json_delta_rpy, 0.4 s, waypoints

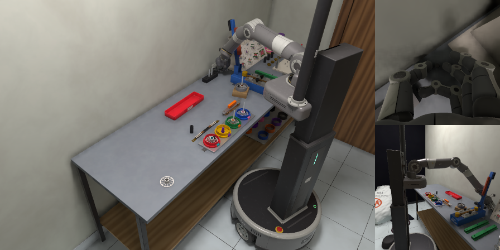R 889 -127 826, 54 -25 -80, -37 -93 4, 24, tips 0 -25 176, 30 37 179, 0 22 178, -30 -25 126. Base. Camera -777 1211 1949, 66 -41 -62, -53 -85 0

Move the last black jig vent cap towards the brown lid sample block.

{"arm": {"position": {"x": 0.0, "y": 0.2, "z": 0.5}, "rotation": {"roll": 0.0, "pitch": 0.0, "yaw": -0.1}, "grip": 0.10, "thumb": {"thumb_x": 0.0, "thumb_y": 3.9, "thumb_z": 0.6}, "index": {"index_x": 0.0, "index_y": 0.2, "index_z": -0.2}, "middle": {"middle_x": 0.0, "middle_y": -6.6, "middle_z": -2.3}, "ring": {"ring_x": 0.0, "ring_y": -0.1, "ring_z": 0.6}}}
